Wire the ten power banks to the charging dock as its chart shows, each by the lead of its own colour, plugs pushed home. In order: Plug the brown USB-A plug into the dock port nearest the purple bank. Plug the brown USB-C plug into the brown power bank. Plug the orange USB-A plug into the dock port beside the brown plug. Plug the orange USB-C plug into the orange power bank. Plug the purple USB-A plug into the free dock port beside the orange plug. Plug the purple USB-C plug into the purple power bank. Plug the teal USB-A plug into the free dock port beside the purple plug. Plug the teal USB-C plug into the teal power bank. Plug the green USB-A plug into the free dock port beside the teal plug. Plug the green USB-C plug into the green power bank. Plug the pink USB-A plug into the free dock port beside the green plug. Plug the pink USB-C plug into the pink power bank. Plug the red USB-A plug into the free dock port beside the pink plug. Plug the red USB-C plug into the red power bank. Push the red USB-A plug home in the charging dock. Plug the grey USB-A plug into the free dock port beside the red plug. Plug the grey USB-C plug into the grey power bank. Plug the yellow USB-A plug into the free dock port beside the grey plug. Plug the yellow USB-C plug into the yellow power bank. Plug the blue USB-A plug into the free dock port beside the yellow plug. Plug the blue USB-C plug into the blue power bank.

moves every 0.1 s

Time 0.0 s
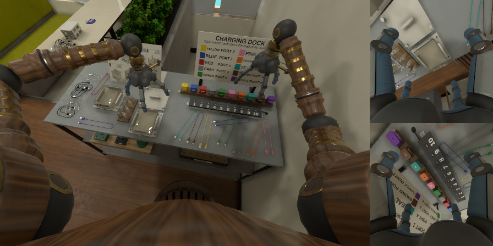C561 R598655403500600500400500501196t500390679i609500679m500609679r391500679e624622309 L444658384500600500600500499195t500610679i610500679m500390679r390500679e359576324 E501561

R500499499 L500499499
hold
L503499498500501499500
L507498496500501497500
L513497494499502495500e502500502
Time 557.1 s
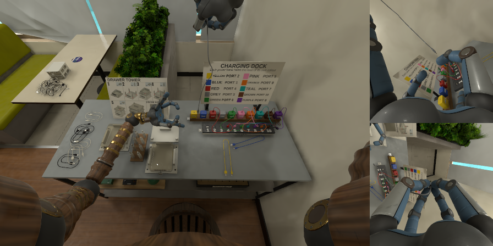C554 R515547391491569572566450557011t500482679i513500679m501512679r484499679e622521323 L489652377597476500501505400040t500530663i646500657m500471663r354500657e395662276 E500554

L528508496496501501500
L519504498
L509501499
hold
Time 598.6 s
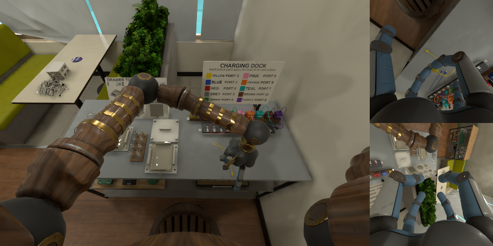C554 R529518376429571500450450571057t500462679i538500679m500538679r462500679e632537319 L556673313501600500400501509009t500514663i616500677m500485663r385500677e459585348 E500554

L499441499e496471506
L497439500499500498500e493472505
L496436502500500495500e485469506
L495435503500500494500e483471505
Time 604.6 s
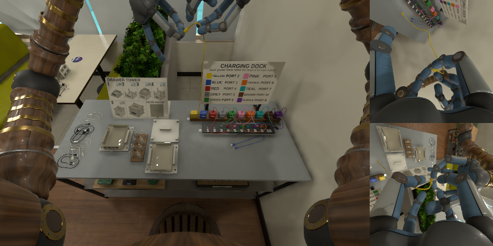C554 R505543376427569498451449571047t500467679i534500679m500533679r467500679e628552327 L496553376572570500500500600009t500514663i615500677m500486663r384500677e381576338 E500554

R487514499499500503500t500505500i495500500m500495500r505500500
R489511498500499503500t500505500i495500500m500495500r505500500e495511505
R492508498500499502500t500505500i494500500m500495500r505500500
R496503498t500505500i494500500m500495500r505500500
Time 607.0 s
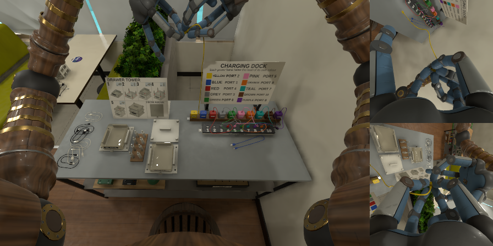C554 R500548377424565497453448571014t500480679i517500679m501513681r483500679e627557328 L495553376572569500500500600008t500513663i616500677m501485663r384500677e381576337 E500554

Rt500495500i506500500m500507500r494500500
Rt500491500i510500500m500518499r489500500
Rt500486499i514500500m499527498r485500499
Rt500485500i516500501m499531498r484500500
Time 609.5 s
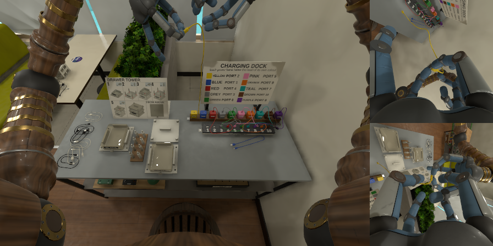C554 R511539377424565497452448571057t500462679i537500679m500538679r462500679e630553325 L496552376572570500500500600009t500514663i615500677m500486663r385500678e381575337 E500554

hold
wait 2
R496502498500501501500t500505500i496500500m500494499r506500499
R492506498
R488510498500500502500t500505500i496500500m500494500r505500500
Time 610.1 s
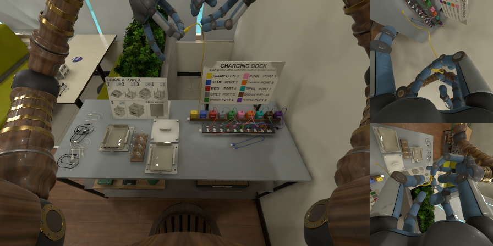C554 R509540377424565498453448571049t500466679i535500679m500534679r466500679e630554325 L496552376572570500500500600009t500514663i615500677m500486663r385500678e381575338 E500554

R485512497500500502500t500505500i495500500m500496500r504500500
R484513498500500502500t500505500m500496500r504500500
R485512498500500502500t500505500i495500500m500495500r505500500e496511504
R488510497500501502500t500505500i495500500m500495500r505500500
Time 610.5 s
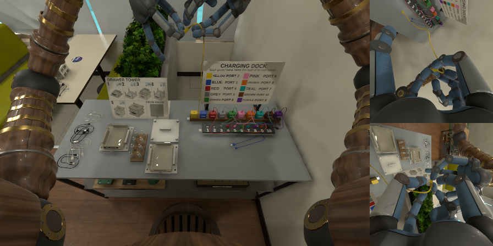C554 R502546377422562497455447571038t500471679i530500679m500529679r471500679e628559327 L496552376572570500500500600009t500514663i615500677m500486663r385500678e381575337 E500554

R492507497500501502500t500505500i495500500m500495500r505500500
R496503498t500505500i495500500m500495500r505500500
Rt500505500i495500500m500495500r505500500
Rt500505500i495500500m500495500r505500500 Lt500495497m500508495r499500499
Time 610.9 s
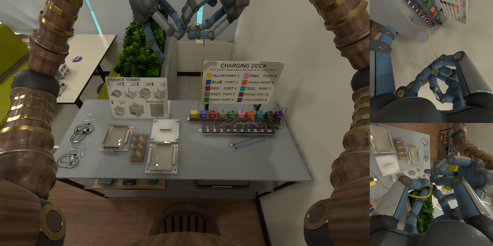C554 R500548377421561498457446572027t500478679i524500679m500524679r476500679e628561327 L496552376572570500500500600009t500514663i615500677m500486663r385500678e381575338 E500554

R499500498t500505500i495500500m500494500r505500500 Lt500494496m500509493
Rt500505500i495500500m500494500r505500500 Lt500493495i501500500m500511492
Rt500505500i495500500m500493499r505500500 Lm500512491
Rt500500499i494500500m500493499r506500500 Lt500492494m500513490
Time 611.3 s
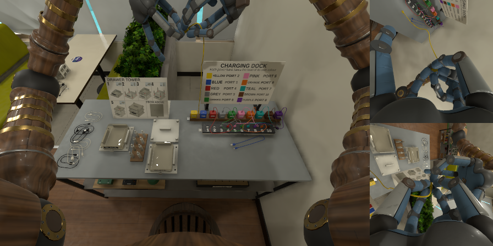C554 R500548377421561498457446572019t500482679i520500679m500521680r481500679e628561327 L495552376572570500500500600009t500514663i616500677m500486663r385500677e381575337 E500554

Ri494500500m500492499r506500500 Lt500491493m500515489
Rt500499500i494500500m500493499r506500500
Ri499500499m500493499r501500499
Rt500502499i494500497m500495497r505501497
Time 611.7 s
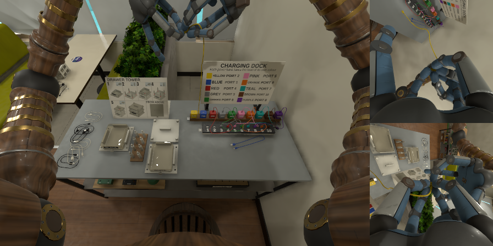C554 R501548377421561498457446572014t500481679i516500681m500515680r485499681e628561327 L495552376572569500500500600008t500513663i616500677m501485663r384500677e381575337 E500554

Rt500504497i492500495m500493495r508501495
Rm500494496
Ri494499497
Lt500494495m499512491
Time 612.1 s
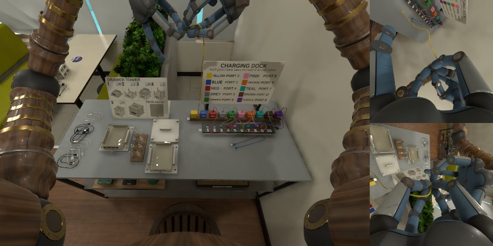C554 R500548377421561498457446572012t500482678i514501679m500514679r486499679e628561327 L496552376572569500500500600008t500513663i616500677m501485664r384500677e381575337 E500554

L498499499t500498498m500504497
Rm499494497 L496500499t500501500m500499500
L490501499t500502500
Rt500503499i495499497m499495497r506501497 L483500499t500503501m500498500
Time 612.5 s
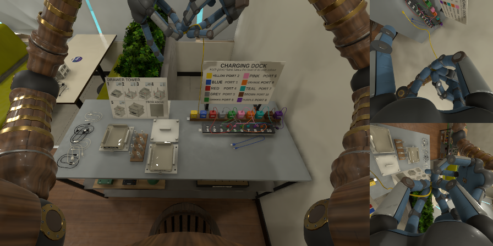C554 R500548377421561498456446572012t500482678i514501679m501514679r486499679e628561327 L494552376572569500501500600009t500513663i616500677m501485664r384500677e379576337 E500554

L477496504t500505500i509500496m500495499r491500496e490499494
L474491510t500510500i517500491m500490500r481500490
L476489512t500513500i517500490m500487500r480500488
L482491511i514500491r482500488
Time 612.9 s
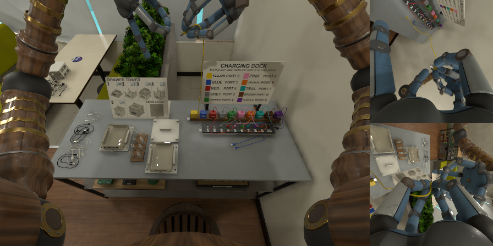C554 R500548377421561498456446572012t500482679i514500679m501514679r486499679e629561327 L483550380572569500501500600028t500524663i630500670m501476663r369500669e376575335 E500554

L491494506i511500491r487500490
Li511500491m499498500r491500493
Li505500496r495500496
Rt500504498i496499498m498495498 Li503500497r497500497
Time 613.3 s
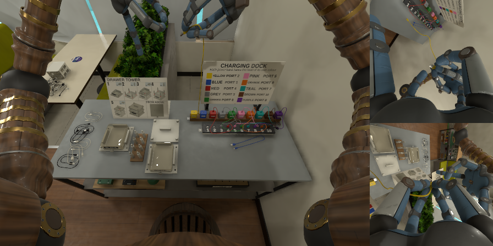C554 R500548377421561498456446572012t500482679i514500679m501514679r486499679e628561327 L481548382572569500501500600039t500529663i639500664m500471663r356500659e375574334 E500554

Li505500496
Li505500496
hold
hold
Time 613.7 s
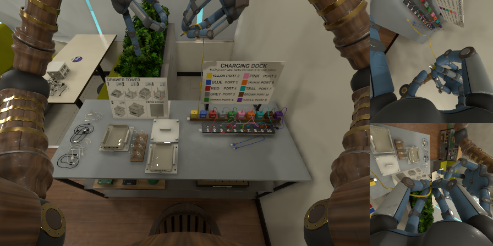C554 R500548377421561498456446572012t500482678i515500679m500514679r486499679e628561327 L481549382572569500500500600039t500529663i645500658m500471663r354500657e375574334 E500554

L498505503496497498500i501500499
L496512507491494497500i502500498
R500499499500501499500 L493521514485491494500e497520495
R500499500499503498500 L490529519480487492500e498530493
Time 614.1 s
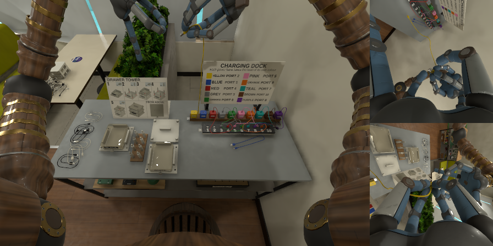C554 R500548377421561498457446572012t500482678i515500679m500514679r486499679e628560327 L480554386575566497493513599039t500529663i644500659m500471663r354500657e374579333 E500554

R502499501498510496500t500504498m498495497r507501497 L488534520476485492500e499536491
R505498502496517494500 L490536518474485492500i503500497e501534492
R508497503494523492500 L492535516473485492500e501531491
R508497504494527491500t500505497m497494497 L493535513473486493500e502530491
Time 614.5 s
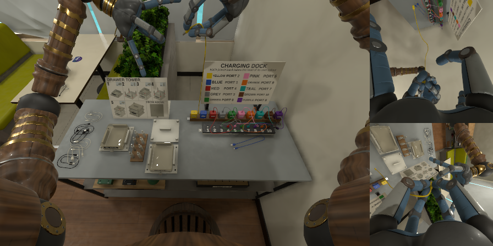C554 R503548379428568512471454584012t500482678i515500679m500514679r486499679e632549322 L476569395584553491475552582039t500529663i644500660m500471663r354500657e374594328 E500554

R508498504495529492500 L494535512473487493500e504530491
R508498505496530493500 L495536510472488493500e505529491
R509498506496530494500 L496535509472488494500e505528490
R508498506497530495500e491460489 L497536506472489494500e505527489
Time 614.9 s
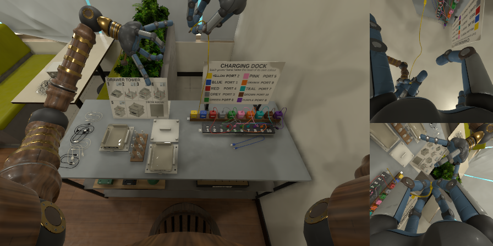C554 R507548383447577535506463593012t500483678i515501679m500514679r486499680e633526314 L474584400591540488470583547039t500529663i644500660m500471663r354500657e375607324 E500554

R508499506499531497500e488482503 L499536504471489494500e505527488
R508499506501531498500e484499515 L500536501470490494500e506527487
R508499506502531499500e481507522 L501536499471491494500e507528487
R507499506504531500500e478504522 L502536497471492494500e507527485
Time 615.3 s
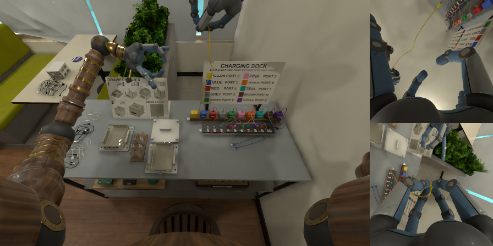C554 R511548387467579552541463583012t500483678i515501679m500514679r486499680e628522318 L474598401595527488474596506039t500529663i644500660m500471663r354500657e377620317 E500554

R507499505505530501500e476503522 L504536494470493495500e508526485
R506498504506528501500e477495516 L505536491470494494500e509527483
R505499503505522501500e480490510 L505536489470495494500e509528481
R503499501503515501500e485498510 L506536487470495494500e510527480
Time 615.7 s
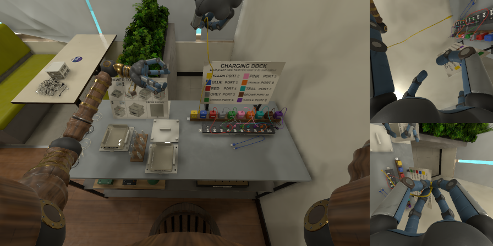C554 R515548390493573567574459553012t500483678i515501679m500514679r486499680e620520323 L476616398599511489485588454039t500529663i644500660m500471663r354500657e380633308 E500554

R502499500502507500500 L508536485470496494500e511527478
L510536484470497494500e512527477
L511537481470498493500e514528475
L513538478470499492500e515529472
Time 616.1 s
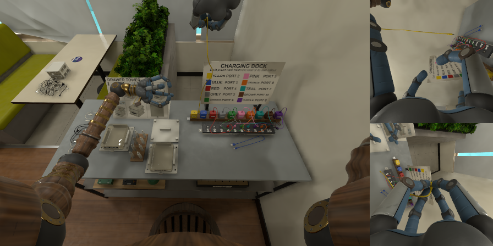C554 R515547391497572569578458547012t500483678i515501679m500514679r486499680e618520325 L479632392600496492496558419039t500529663i644500660m500471663r354500657e384646296 E500554

L514539474470500492500e517529469
L515539472470500492500e520528468
L517536472472501493500
L521533475476502493500
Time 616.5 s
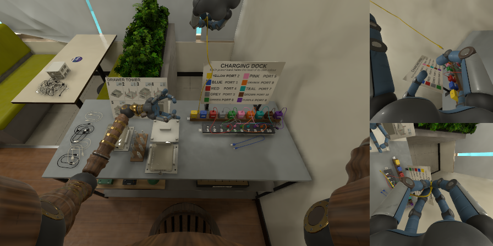C554 R515547391497572569577458547012t500483678i515501679m500514679r486499680e617520325 L486648381598481498501516401039t500529663i644500660m500471663r354500657e393659280 E500554

L527525482484501495500
R501500499 L532516490492501498500
L527508495497501500500e508501506
L518503498e502498507
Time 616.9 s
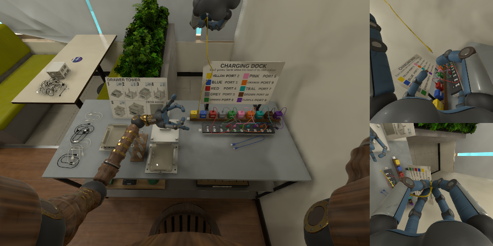C554 R515547391497572569577458547012t500483678i515501679m500514679r486499680e617520325 L498656376597476500500500400039t500529663i644500660m500471663r354500657e401664276 E500554

L508500499
hold
hold
hold
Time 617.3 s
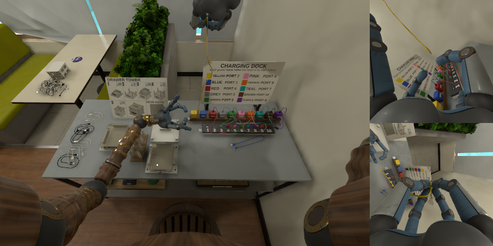C554 R515547391497572569577458547012t500483678i515501679m500514679r486499680e617520325 L500656376597476500500500400039t500529663i644500660m500471663r354500657e401664276 E500554

hold
hold
hold
hold
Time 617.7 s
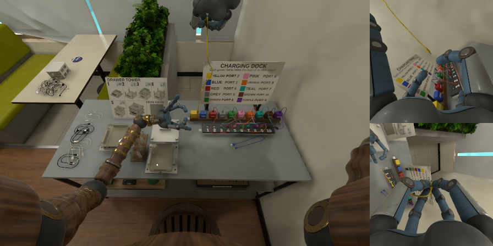C554 R515548391497572569577458547012t500483678i515501679m500514679r486499680e617520325 L500656376597476500500500400039t500529663i644500660m500471663r354500657e401664276 E500554

hold
L510495498t500494500i502500498m500506500
L520491497500501501500
L528488496499502502500
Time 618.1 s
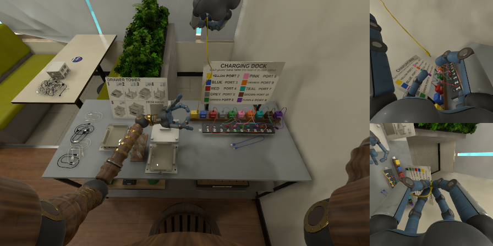C554 R515547391497572569577458547012t500483678i515501679m500514679r486499680e617520325 L505655376597477499499500400031t500525663i643500660m500474664r354500657e402664278 E500554

L530488496499501502500t500495499i503500497m500506499e502496512
L526491496500500502500t500495500m500506500
L518495498t500495500
L509498499t500495500m500505500
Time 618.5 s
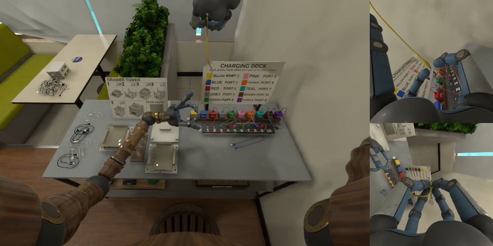C554 R515548391497572569577458547012t500483678i515501679m500514679r486499680e617520325 L514651375598480498498499400020t500520663i642500661m500480663r354500657e403663281 E500554

Rt500504498r508501495 Lt500495500m500506500
L499499498t500495500m500506500
Lt500495500m500506499
Lt500495500m500506499
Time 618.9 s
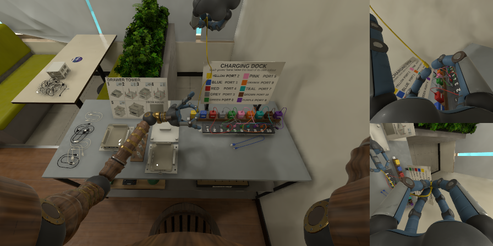C554 R515548391497572569577458547012t500483678i515501679m500514679r486499679e617520325 L516651375598480498498499400007t500513663i642500661m500487663r354500657e404663281 E500554

Lt500495500m500506500
Lt500495500m500505500
Lt500498498m500503497r500500501
Lt500494493i501500499m500510490r503500503
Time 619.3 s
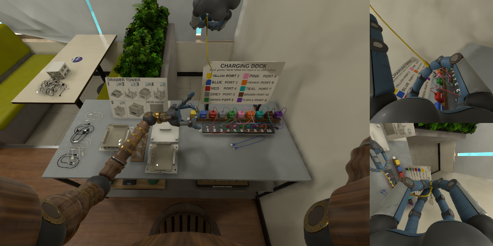C554 R515548391497572569577458547012t500483678i515501679m500514679r486499679e617520325 L516651375598480498498499400000t500509664i642500661m500491664r354500657e404663281 E500554

Lt500490489i497500503m500517484r507500506
Lt500489490i493500505m500517485r508500506
Li492500506r508500506
Rm498493496r507501496 Lt500490492i492500506r508500506
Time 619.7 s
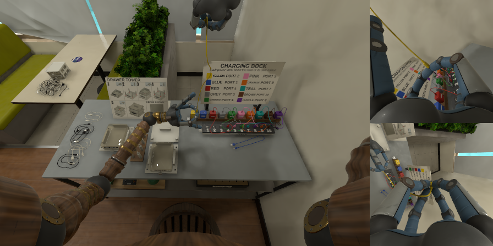C554 R515548391497572569577458547012t500483678i515501679m500514679r486499679e617520325 L516651375598480498498499400000t500508661i635500666m500492661r362500664e404663281 E500554

Li492500505r508500505
R500501498 Li493500504r508500505
R502509498498500500500 Li496500502r508500505
R505520499496500500500 Li494500503r508500505
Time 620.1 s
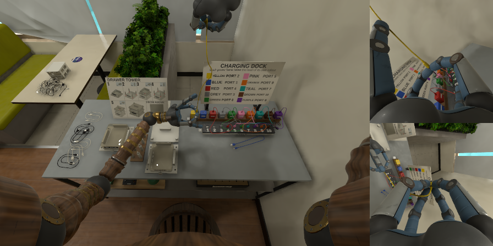C554 R516549391497573568577459548011t500483678i515501679m500514679r486499679e618521325 L516651375598480498498499400000t500508661i627500672m500492661r371500670e404663281 E500554

R510536501493500500500 L497499497500500502500i493500504r508500505
R514551501491500500500e512530504 L494498494500500505500i493500504r509500504
R515559501490500501500e514535503 L488497490501500509500i494500503r508500504
R515561500489500501500e513537503 L483496487501499512500
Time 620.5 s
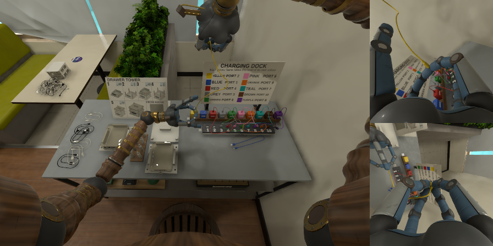C554 R521570392497581559578465552011t500483678i515501679m500514679r486499679e623533326 L513651373599487499499500400000t500508661i620500676m500492661r382500675e400663279 E500554

R516561500489500500500e512537502 L484496487501499512500
R516562500489500500500e510537501 L488497490500500509500
R516562501489501500500e510537500 L494499495i498500501m501516487
R517562502489500500500e507538500 L498500498
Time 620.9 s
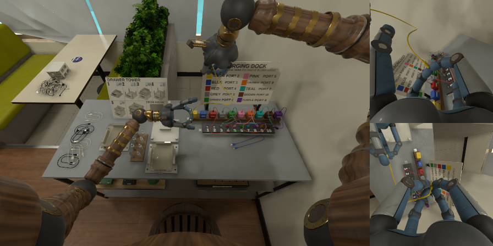C554 R528598392497590544578475557011t500483678i515501679m500514679r486499679e628549327 L508650370600500500500500400000t500508661i617500677m500492661r384500677e392661276 E500554

R516562502489500500500e507537499
R516562501489500500500e506536498
R516562500490500500500e504536498 Le500501504
R516562501490500500500e502534498
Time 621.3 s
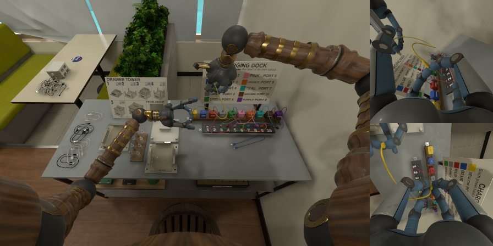C554 R534622393497595530578483561011t500483678i515501679m500514679r486499679e631563325 L508650369600500500500500400000t500508661i616500677m500492661r384500677e391660276 E500554

R516561501489501500500e499533499
R516562501489501500500e497535499
R516563501490500500500r507502497e494534500
R515562501490500500500e492532501
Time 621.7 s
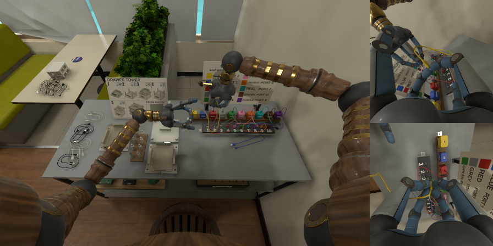C554 R542651393497599514578494562011t500483678i515501679m500514679r486499679e630579325 L508651369600500500500500400000t500508661i616500677m500492661r384500677e392660276 E500554

R514560501490500500500e490530502
R514558501491500499500e488530502
R510551500494500499500e489527501
R505542500497500500500e489524501
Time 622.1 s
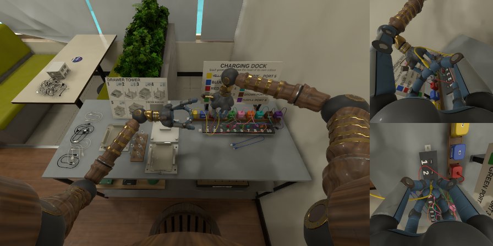C554 R549681393497600498578504562012t500483678i515501679m500514679r486499679e626591325 L508651369600500500500500400000t500508661i616500677m500492661r384500677e392660276 E500554

R502534499e491520500
R501529499e493514500
R500521499
R500512499
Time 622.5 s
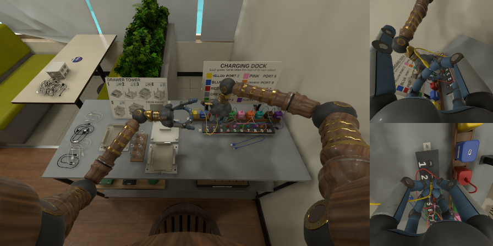C554 R549694394497600497578504562012t500483678i515501679m500514679r486499679e624598324 L508651369600500500500500400000t500508661i616500677m500492661r384500677e392661276 E500554

R499505499
hold
hold
hold
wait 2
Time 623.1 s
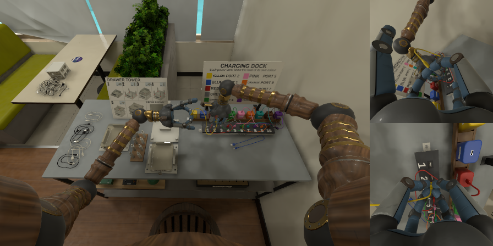C554 R549696394497600497578504562012t500483678i515501679m500514679r486499679e623599324 L508651369600500500500500400000t500508661i616500677m500492661r384500677e392661276 E500554

hold
R501507499499500503500t500507497i491498496m497489494r511501494
R502515500497499506500t500510495i487498493m497485491r515501491
R503517501495499507500r516501491
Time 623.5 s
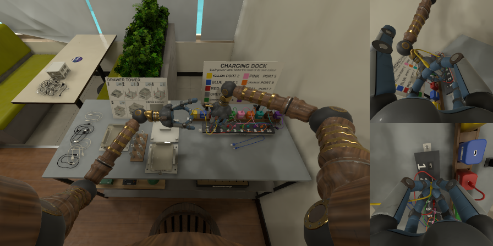C554 R550700394491599494577511562010t500483678i514501679m500513678r487499679e623602323 L508651369600500500500500400000t500508661i616500677m500492661r384500677e392660276 E500554

R502514501495500507500i487498493
R501510500497500504500
R500506500t500509495i484499491m500485491
R500502500
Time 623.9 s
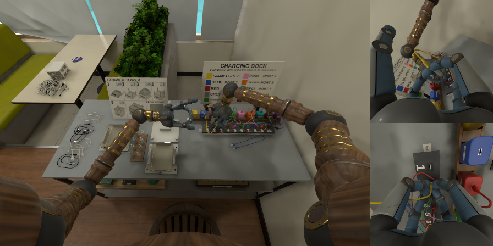C554 R550704394486599490577517562010t500483678i514501679m501513678r487499679e622606322 L508651369600500500500500400000t500508661i616500677m500492661r384500677e392661276 E500554

R502501500
R502501500501500499500
R502501500502501498500
R500501499504501497500 L500499499
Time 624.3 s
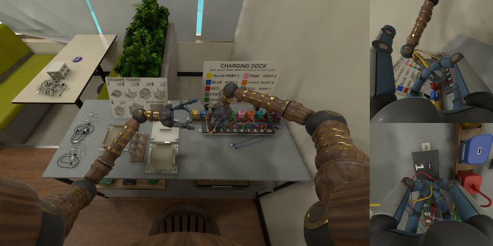C554 R551704395488599492577515562010t500484678i514501679m501513678r487499679e622606322 L508651369600500500500500400000t500508661i616500677m500492661r384500677e392660276 E500554

R499502497506500495500e502495501
R497501495507500495500
R497501495506500495500
R497502495504500496500 Lm499516487
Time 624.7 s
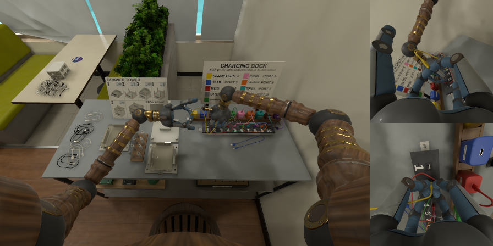C554 R550704394495600500578504563010t500484678i514501679m501513678r487499679e624604322 L508650369600500500500500400000t500508661i616500677m500492661r384500677e392660276 E500554

R497502495503500497500
hold
hold
R499502498500500500500
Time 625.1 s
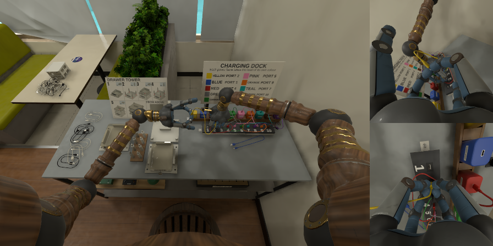C554 R550704394497600503578501563010t500484678i514501679m501513678r487499679e624604322 L508650369600500500500500400000t500508661i616500677m499492661r384500677e392660276 E500554

hold
hold
hold
R499501499499500500500t500510495i482499490m499483491r517501490
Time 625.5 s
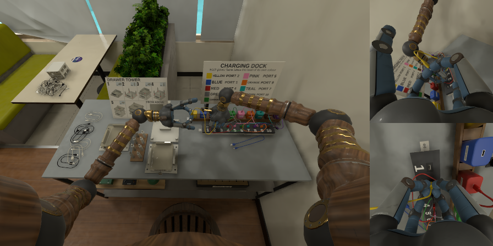C554 R550705393497600503578501563010t500484678i514501679m501513678r487499679e624604321 L508650369600500500500500400000t500508661i616500677m499492661r384500677e392660276 E500554

R499501499497500500500t500511494i481499489m499482490r519501489
R499504499i481499488m499482489r519501488
R499508499i480499488m499481488
R500509498
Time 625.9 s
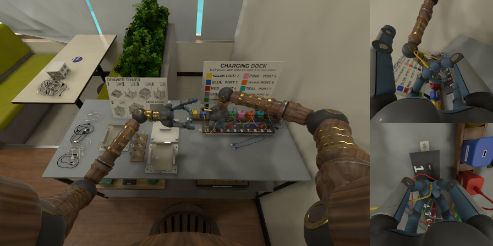C554 R550706394497600500578502563008t500484678i513501678m501512678r488498678e623605323 L508650369600500500500500400000t500508661i616500677m499492661r384500677e392660276 E500554

R500510498
R499511498
hold
R499506498
R499505498
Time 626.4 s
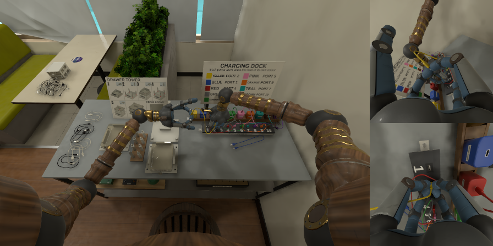C554 R550707394496600500578502562008t500484678i513501678m501512677r489498678e622606323 L508650370600500500500500400000t500508661i616500677m499492661r384500677e392660277 E500554

R499501498e497498503
R499497498
R499497498
R499497498
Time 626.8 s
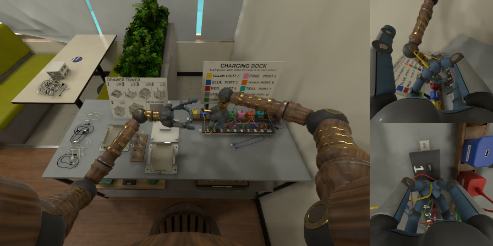C554 R550707393497600500578503563008t500484678i514501679m501512678r488498678e622605322 L508651369600500500500500400000t500508661i616500677m499492661r384500677e392660276 E500554

hold
Lm501516487
hold
hold
